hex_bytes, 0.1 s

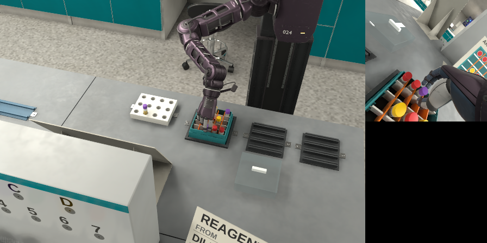R 94 1090 1036, -3 100 1, -28 0 -96, 28, tips 12 19 104, 20 59 105, 6 60 105, -9 34 51, -18 33 47. Base. Camera 1158, 0 72 70, 100 1 0

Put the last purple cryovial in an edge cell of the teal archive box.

8007FE7EB800800800A7A8008008008008008008008008008008008008027F980E800800800
